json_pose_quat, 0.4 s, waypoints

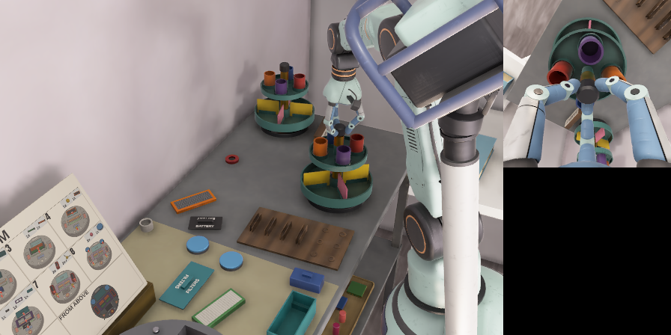R 251 -339 222, 0 0 -100, 100 7 0, 24, tips 0 -19 146, 18 10 146, -18 11 146. Base. Camera -8 947 1025, 30 -76 -58, -94 -35 -3
{"arm": {"position": [0.251, -0.339, 0.222], "rotation": [0.001, -0.683, -0.730, -0.001], "gripper": 0.024, "thumb": [0.000, -0.019, 0.146], "index": [0.018, 0.010, 0.146], "middle": [-0.018, 0.011, 0.146]}, "base": [0.000, 0.000, 0.000]}

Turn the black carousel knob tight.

{"arm": {"position": [0.252, -0.339, 0.222], "rotation": [0.002, -0.930, -0.367, -0.001], "gripper": 0.009, "thumb": [0.000, 0.005, 0.133], "index": [-0.011, -0.005, 0.127], "middle": [0.010, -0.007, 0.127]}}
